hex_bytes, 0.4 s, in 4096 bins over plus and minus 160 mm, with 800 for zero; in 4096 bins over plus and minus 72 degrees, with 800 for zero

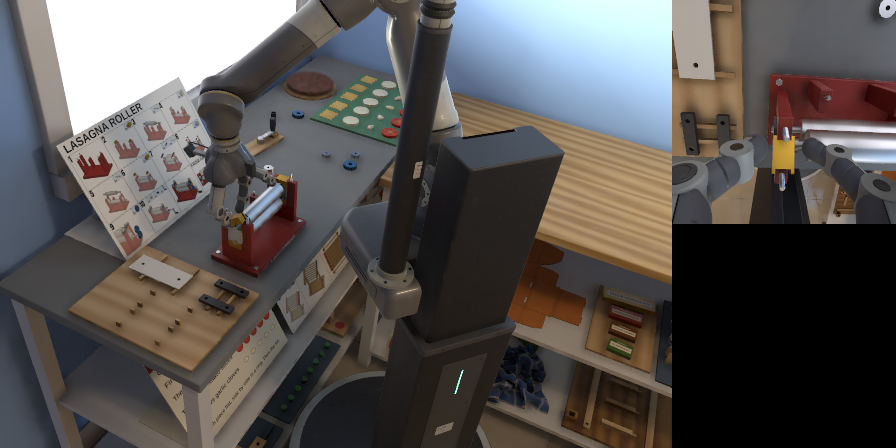R -165 857 1117, 5 100 3, 43 -5 90, 32, tips 0 -27 176, 30 125 157, 0 28 179, -30 124 157. Base. Camera 1870, 5 62 79, 100 -8 0

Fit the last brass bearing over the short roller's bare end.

7DB8137A48246DD80DC3F8008008008008008008007CA7ED800800800800800800
